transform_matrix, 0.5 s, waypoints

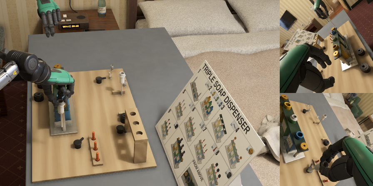R 488 -183 205, 6 4 -100, 76 64 7, 11, tips 15 34 125, 23 57 125, 6 63 126, -10 41 61, -21 39 56. L 476 278 203, 13 -28 -95, -15 94 -29, 28, tips 15 -25 124, 24 -68 125, 7 -68 125, -10 -40 66, -21 -39 60. Base. Camera 483 -1174 902, 20 80 -56, 98 -22 4
right matrix: -0.643 0.764 0.057 0.488 0.766 0.642 0.041 -0.183 -0.006 0.070 -0.997 0.205; gripper: 0.011; thumb: 0.015 0.034 0.125; index: 0.023 0.057 0.125; middle: 0.006 0.063 0.126; ring: -0.010 0.041 0.061; little: -0.021 0.039 0.056
left matrix: -0.981 -0.149 0.126 0.476 -0.179 0.944 -0.278 0.278 -0.077 -0.295 -0.952 0.203; gripper: 0.028; thumb: 0.015 -0.025 0.124; index: 0.024 -0.068 0.125; middle: 0.007 -0.068 0.125; ring: -0.010 -0.040 0.066; little: -0.021 -0.039 0.060
base: 0.000 0.000 0.000

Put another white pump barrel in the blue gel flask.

right matrix: -0.643 0.764 0.059 0.490 0.766 0.641 0.045 -0.081 -0.003 0.074 -0.997 0.250; gripper: 0.000; thumb: 0.016 0.039 0.123; index: 0.023 0.056 0.125; middle: 0.006 0.058 0.124
left matrix: -0.982 -0.148 0.121 0.476 -0.176 0.946 -0.273 0.279 -0.074 -0.290 -0.954 0.204; gripper: 0.027
base: 0.000 0.000 -0.001
